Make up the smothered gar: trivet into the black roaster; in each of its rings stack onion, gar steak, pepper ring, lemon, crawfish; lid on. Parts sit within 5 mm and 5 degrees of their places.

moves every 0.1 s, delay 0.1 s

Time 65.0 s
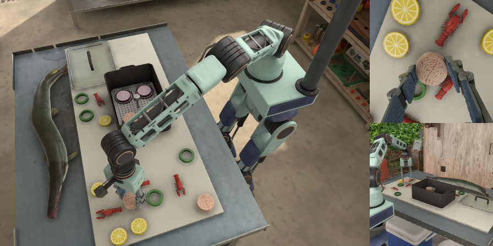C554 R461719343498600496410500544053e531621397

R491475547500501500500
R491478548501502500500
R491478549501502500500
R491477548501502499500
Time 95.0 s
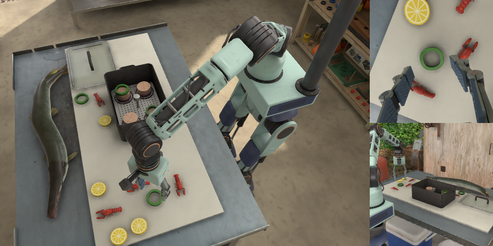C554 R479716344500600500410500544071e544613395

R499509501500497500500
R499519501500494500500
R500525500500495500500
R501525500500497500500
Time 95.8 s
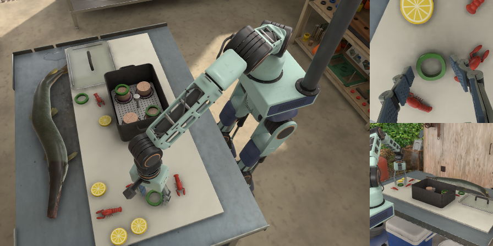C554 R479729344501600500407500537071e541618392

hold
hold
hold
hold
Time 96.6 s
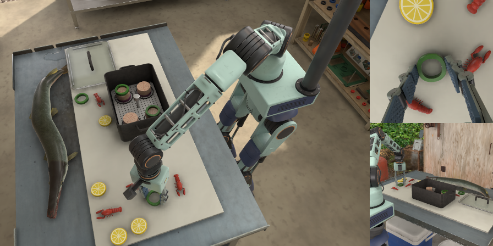C554 R479729344500600500407500537052e541618392

R500491502
R498480505
R494470516
R489467529500501500500
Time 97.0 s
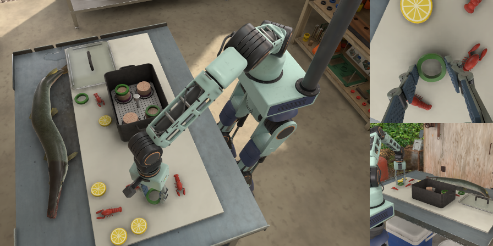C554 R479723346500600500407500537052e542613395

R486470539500502500500
R484475544501503500500e500477520
R484478545501504500500e499481519
R484478544500505500500e498482520
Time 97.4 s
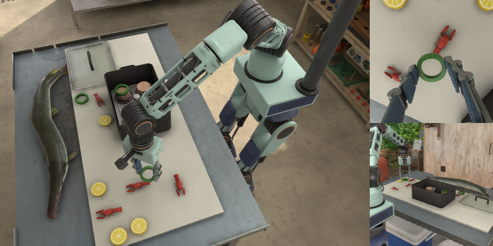C554 R473711363500600500409500541052e542602405

R483477545500505500500e497484521
R483477545501504500500e496485520
R483479545501504499500e496487520
R483481546500505499500e495489519
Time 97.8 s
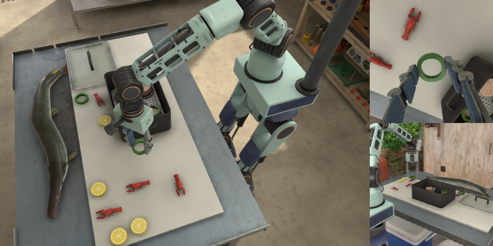C554 R465701382500600500411500546052e541595414

R482487548500505500500
R483493548501505500500
R482499549501504500500
R482502546500503500500
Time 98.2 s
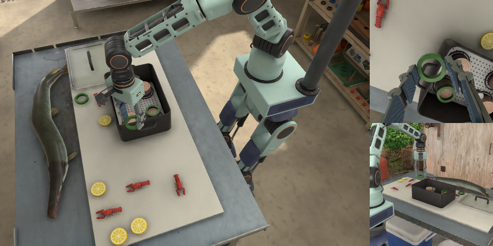C554 R458696403500600500415500553052e537593422

R486505538500502500500
R490507527501501500500
R495506513
hold
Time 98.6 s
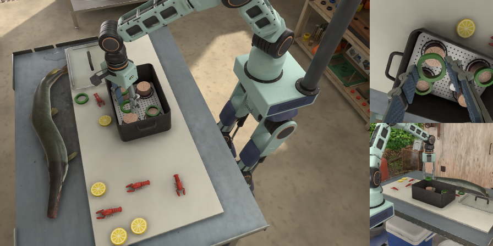C554 R452699418500600500416500555052e533593426

hold
hold
R500511500
R500523500
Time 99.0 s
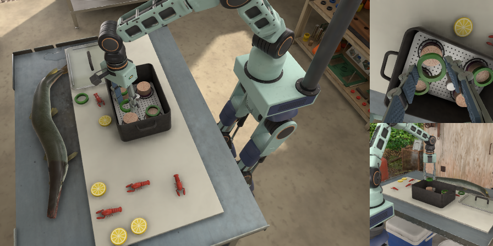C554 R452699418500600500416500555052e532594426

R500533499e491511492
R500534499e490513491
R501526499
R500516500500500500513
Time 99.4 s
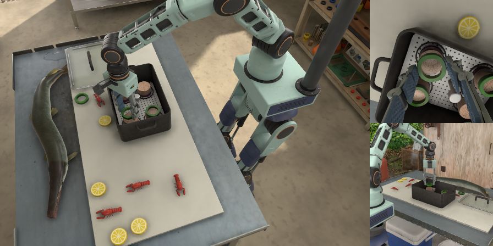C554 R452713418500600501417500555052e528599422

R500508500
hold
R500501500
hold
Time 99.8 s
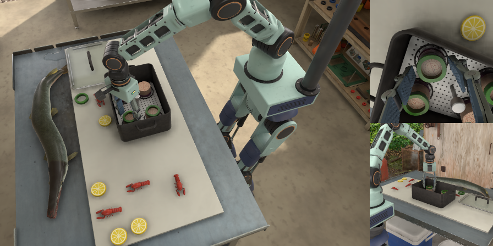C554 R452716418500600500417500555065e527600422

hold
hold
hold
R500490500
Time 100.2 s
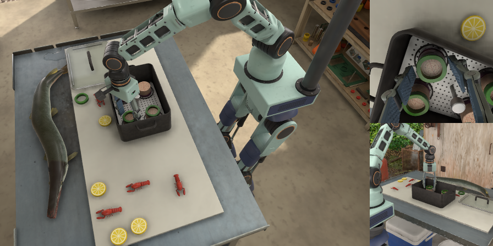C554 R452716418500600500417500555065e527600422

R500478500
R498464501
R494457504499501500500
R481462512498504501500
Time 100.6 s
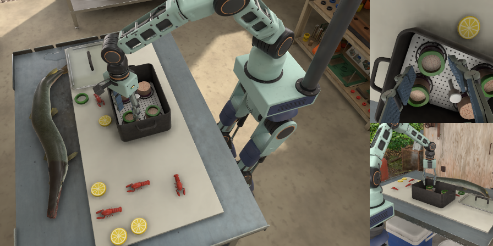C554 R452705418500600500417500555065e531595425

R468472520498507502500
R461486525497511502500
R460496525496515504500e477515509
R460501524495517505500e478516508
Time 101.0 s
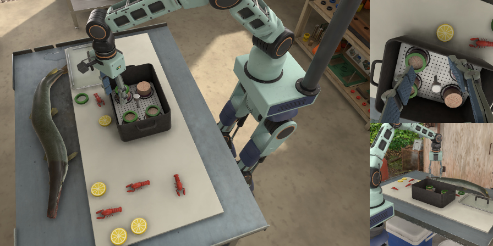C554 R438694427497600496424500565065e523599430

R461503523495517506500
R460510525496517506500
R461519524496517506500
R461525523497517506500
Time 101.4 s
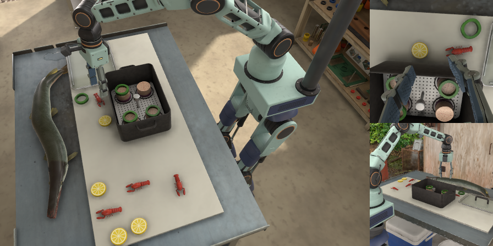C554 R421697437488599492444500583065e513607435

R462528523497516506500
R462529523497514506500
R463528523498512506500
R469523519499508505500
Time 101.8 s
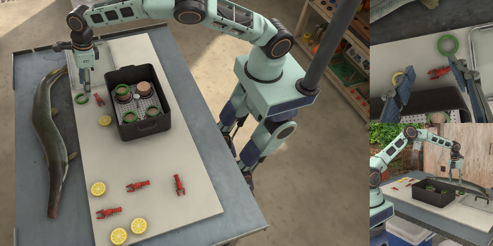C554 R405709447479597491464501593065e502620441

R478516513500504503500
R489508506
hold
R500500499
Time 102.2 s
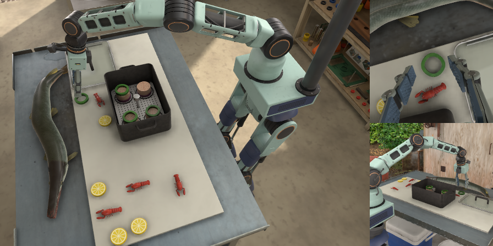C554 R397715452476597492469500595065e499626444

hold
R500502500
R500509500500498500500
R500518500500496500500
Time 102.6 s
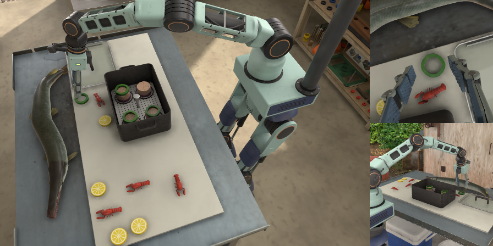C554 R397716452475597492469500595065e499627444

R499524500
R500524500500499500500
R500520500
R500513500500500500486
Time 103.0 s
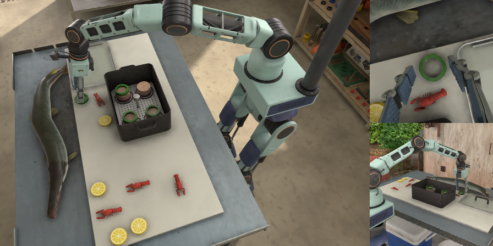C554 R397726452476597491465500594065e497631445

R500507500
Re500503496
R500501501
R500501500
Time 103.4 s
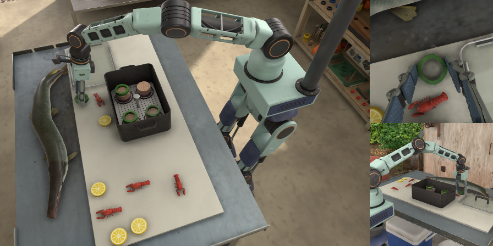C554 R397728452476597491465500594053e496632444

hold
R500501500500500500497
R500499500
R501491500
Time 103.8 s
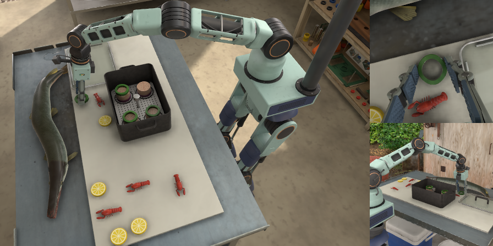C554 R397728452476597491465500594051e496632444

R504478501500500500496
R512464502500500500509
R521456502500500500490
R528454502500500500510
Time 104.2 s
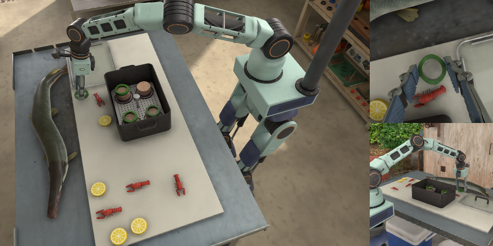C554 R400717453475596491465500594050e502620442

R534457503500500499490
R539462504500500499490
R544469505500500499496e535460494
R549481506500501499500
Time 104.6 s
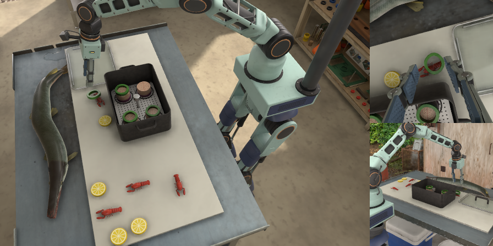C554 R415699454474596491465500594047e517601440

R537492504
R516499502
hold
hold
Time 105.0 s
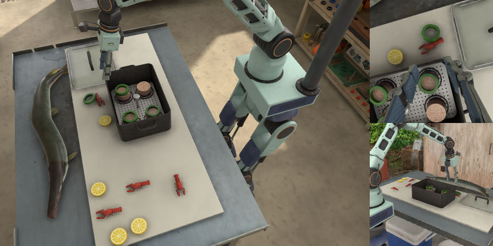C554 R428696456475596491466500594050e524594440

hold
R497492499
R490489498500500499521
R478501495501500497500
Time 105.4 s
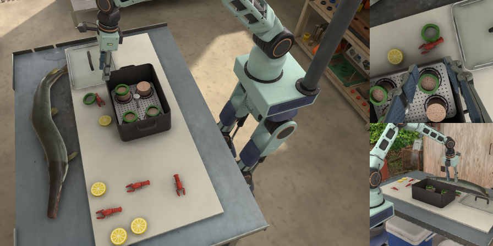C554 R426694455475596491466500594051e523595440

R466519493502501494500
R461531491502501493500
R463533492502501494500
R471527493501501496500
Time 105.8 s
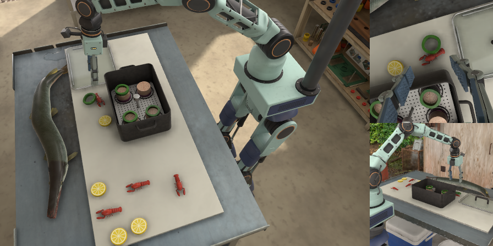C554 R413702452484599494467500594071e506614440

R479520495501500498500
R488510497
R496503499
hold
